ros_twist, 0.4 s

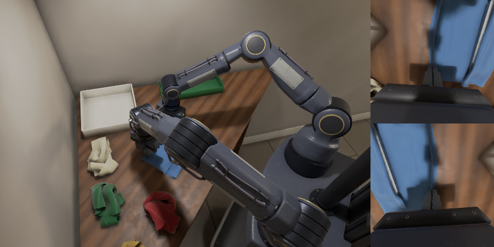R 587 -56 13, 0 0 -100, 100 0 0, 2. L 591 104 13, 0 0 -100, -100 0 0, 2. Base. Camera 223 521 889, 28 -55 -78, -86 -50 4

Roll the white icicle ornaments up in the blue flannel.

right_twist: {linear: {x: -0.005, y: 0.000, z: 0.041}, angular: {x: 0.00, y: 0.00, z: 0.00}}
right_gripper: {position: 0.004}
left_twist: {linear: {x: -0.013, y: 0.000, z: 0.039}, angular: {x: 0.00, y: 0.00, z: 0.00}}
left_gripper: {position: 0.004}
cmd_vel: {linear: {x: 0.000, y: 0.000}, angular: {z: 0.000}}
